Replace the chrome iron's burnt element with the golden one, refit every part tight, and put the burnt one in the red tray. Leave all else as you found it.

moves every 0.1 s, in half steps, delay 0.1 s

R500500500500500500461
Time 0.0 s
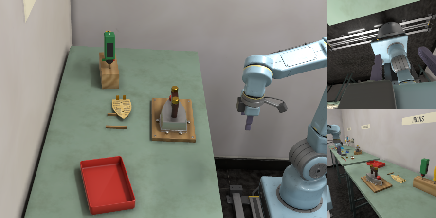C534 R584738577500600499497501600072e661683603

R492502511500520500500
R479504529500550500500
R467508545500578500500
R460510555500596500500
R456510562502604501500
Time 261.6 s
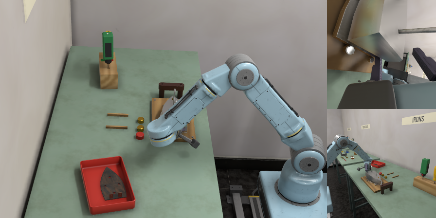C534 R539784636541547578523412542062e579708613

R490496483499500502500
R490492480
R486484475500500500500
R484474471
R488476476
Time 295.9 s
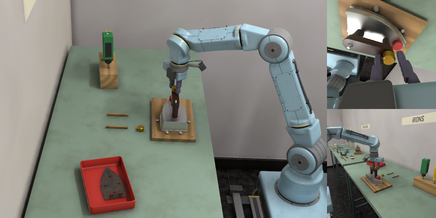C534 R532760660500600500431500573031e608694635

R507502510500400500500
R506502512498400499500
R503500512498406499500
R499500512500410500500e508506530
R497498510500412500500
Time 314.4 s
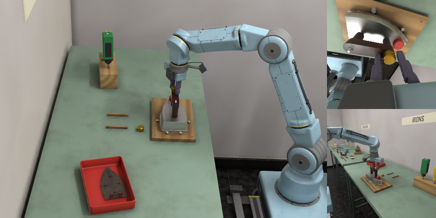C534 R532761660500600500446500584031e607694633

R509500511498400499500
R506500509498402499500
R503500510500404500500
R502500511500410500500
R500500510498412499500e508508530
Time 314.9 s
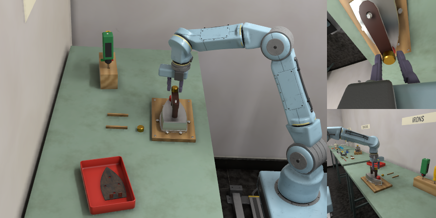C534 R534761663500600500400500499031e610694639

R496500512498408499500
R495500514499404502500
R494500508499420502500
R496502505500450500500
R497502500501470498500e504514532
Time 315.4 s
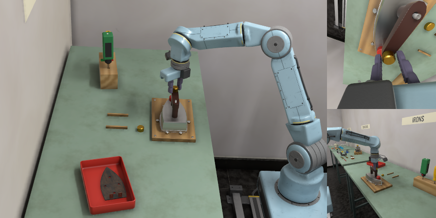C534 R533761666500600500425500434031e611696645

R497502498500476497500e510526559
R496502502498478499500e511536574
R496500499500478500469e510546581
R497498500499486502500e507536559
R497500500499494502500
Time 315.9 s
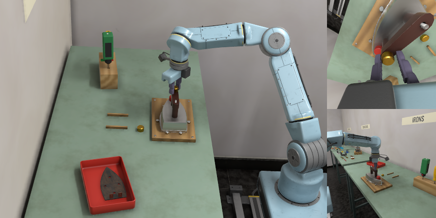C534 R532761666500600500442500419026e613704661

hold
hold
hold
R498500499500502500500
R501500498500522500500
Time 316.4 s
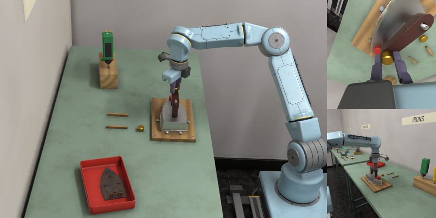C534 R532761666500600500443500418023e614706664

R502500497500550500500
R503500492500576500500e502490487
R504500491500592500500e503488485
R503500490502598501500e502486480
R500500490502600501500
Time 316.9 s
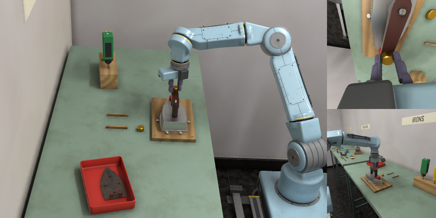C534 R533761664500600499406500466023e614704661

R500500490500602500500
R497500490500600500500
R497500490502602501500
R494500491503602500500e492490477
R493500493500600500500e490494483
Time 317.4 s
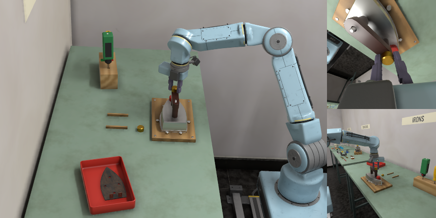C534 R532761661500600500419500558023e613700653

R492500494500600500500e490494480
R491500496500604500500e486494478
R491500496502604501500e486496478
R491500499502606501500e487498481
R490500500501606498500e486498482
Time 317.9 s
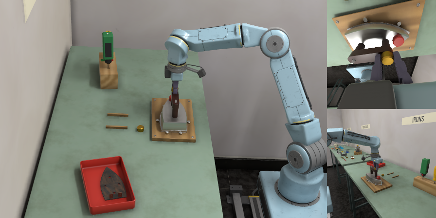C534 R529761660499600500512501599023e609698647

R490500503501606498500e483498483
R492500504500606500500e486498482
R494500505500606500500e487500483
R494500505501606498500e488500486
R495500506501606498500e488500486
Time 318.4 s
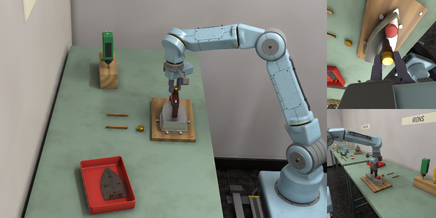C534 R527761662500600499585501552023e606698644

R497500508500606500500e491500486
R500500507500604500500e492498484
R501500508501604498500
R503500507501606498500
R504500505502606501500
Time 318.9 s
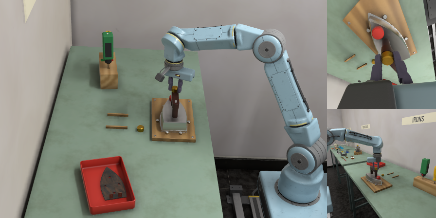C534 R527761665500600500590500455023e604697640

R506500505502604501500e499496487
R508500503500606500500e501496488
R509500501500606500500e502494484
R508500499502606501500e501494481
R510500500502608501500
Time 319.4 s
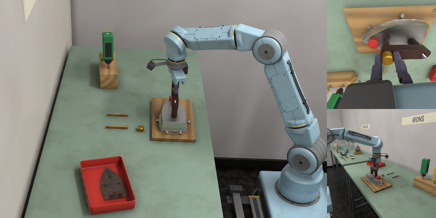C534 R530761666500600500502500400024e604696634

R511500495500608500500
R510500493500608500500
R509500491500590500500e495494472
R505500494500556500500e485498460
R502500494501534498500e476502451
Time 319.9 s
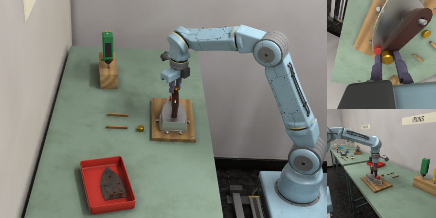C534 R532761665500600499428499431024e602695627

R501500496501524498500e473504451
R501500496500524500500
R501500496500526500500
R500500497500520500500e475512460
R500500497
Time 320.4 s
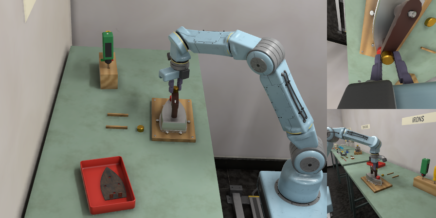C534 R532761665500600499415499447024e596696615

R500500497501504498500
hold
hold
R498500499500500500510
R498500499500500500509
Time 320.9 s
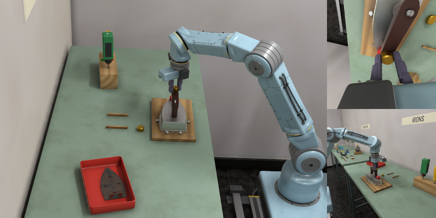C534 R532761665500600500414500448024e595697614

hold
hold
hold
hold
R497468498500492500500e499500492
R492440494500480500500e499500492
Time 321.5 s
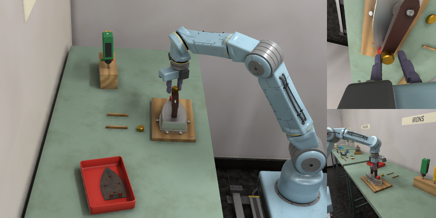C534 R532760665500600500414500448033e595697614

R475444480500446500500
R458464470498410499500
R444484462498394499500
R439494458500392500500
R438500456500392500500
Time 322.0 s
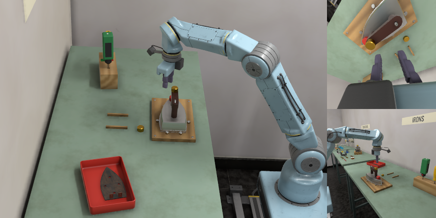C534 R522749657500600500468500405033e593698615

R440502457498392499500
R442504458498392499500
R443508459500394500500
R451518465500394500500
R459532471500392500500
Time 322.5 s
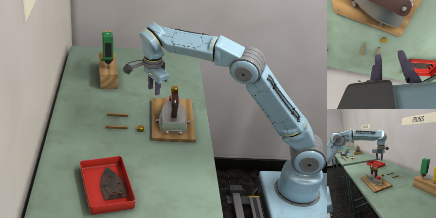C534 R505752644500600500571500430033e582706618

R469544478500392500500
R476552482500392500500
R484564488498392499500
R489572492498394499500
R490574490500394500500
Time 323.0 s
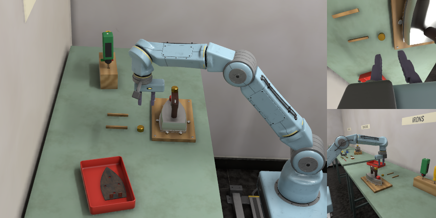C534 R500765640500600500599500515033e579710621

R490572490500396500500e491514526
R494566495500420500500
R497556498500450500500
R498532496500476500500
R500512500
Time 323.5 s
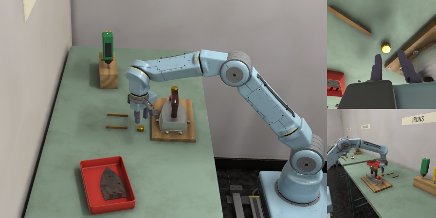C534 R498783639500600500564500577033e577713627

hold
hold
hold
hold
R500520497
R499540494
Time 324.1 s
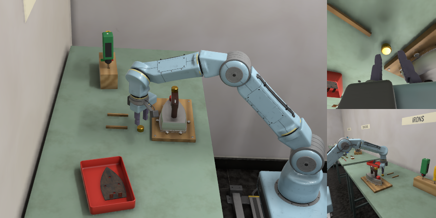C534 R498785639500600500563500577033e576714627

R501542496
R503530500
R503516502
hold
hold
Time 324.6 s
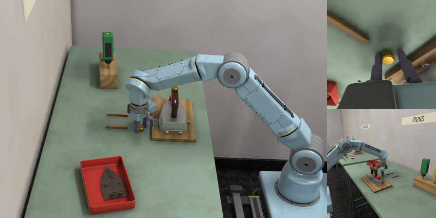C534 R498792638500600500563500577033e575715627

R500498500500500500467
hold
hold
hold
hold
hold
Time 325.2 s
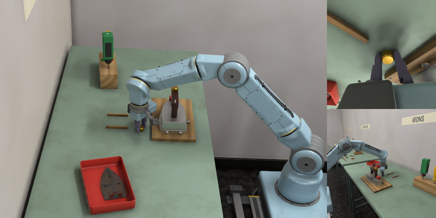C534 R498792638500600500563500577024e575715627

hold
hold
R498464499
R502430501500492500500
R515420503500458500500
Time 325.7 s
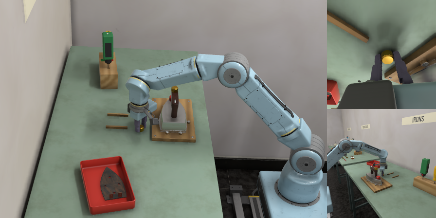C534 R498789638500600500563500577024e575715627

R527432507500424500500
R536446508500406500500
R536458508500400497500
R536466508500400497500
R536468508500400500500
